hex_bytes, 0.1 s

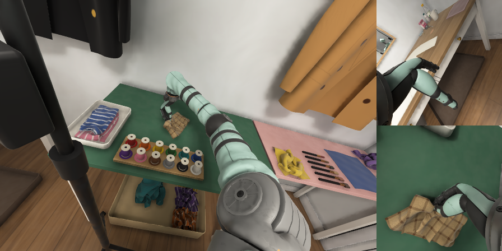R 30 476 578, 46 80 -38, -62 59 51, 0, tips 12 38 102, 20 44 105, 3 44 104. L -540 329 31, 0 100 0, 89 0 -46, 81, tips 13 10 103, 18 -89 104, 3 -89 105. Base. Head -55 30. Camera 497, 17 63 76, 97 -26 0

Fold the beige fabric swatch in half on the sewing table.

7BE7FD80C7DB832871FFF800800800800800800800800800800800800800800800000800800800800800800800800800800800800800800
